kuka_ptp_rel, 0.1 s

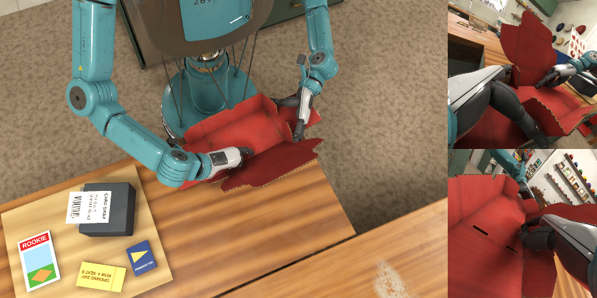R joints 45 30 -42 83 87 -68 -64, 497 -102 -3, 2 23 -97, 5 97 23, 0, tips 33 78 95, 29 108 122, 5 40 64. L joints 5 21 -19 106 72 -37 19, 434 43 17, -5 -93 -37, -100 6 -1, 96, tips 17 31 114, 26 -144 96, 4 -151 105. Torso joints 268. Base. Camera 784 -237 930, -34 13 -93, 37 93 -1

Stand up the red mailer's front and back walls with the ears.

R: SET_index({index_x -0.6, index_y 1.2, index_z -0.7})
L: SET_index({index_x -1.1, index_y 1.2, index_z 1.3})
